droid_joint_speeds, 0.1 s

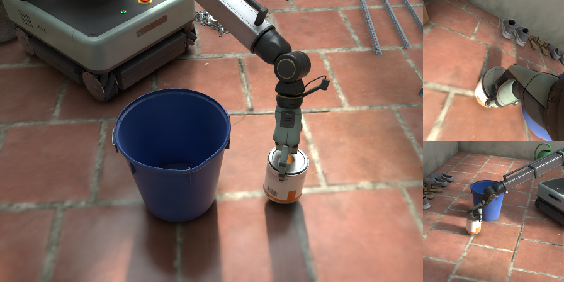R joints 4 72 224 224 -23 -57 70, 916 -105 137, -2 22 -98, 46 -87 -20, 43, tips 18 34 127, 20 42 63, 2 143 100, -10 37 59. Torso joints 104. Camera 1238 -799 950, -45 52 -73, 76 65 0

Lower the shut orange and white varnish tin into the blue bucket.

[0.02, 0.22, -0.027, -0.027, 0.06, -0.20, -0.12, 0.70, 0.000, 0.000, 0.000, 0.000, 0.000, 0.000, 0.000, 0.000, 0.000, 0.000, 0.000, 0.000, 0.000]
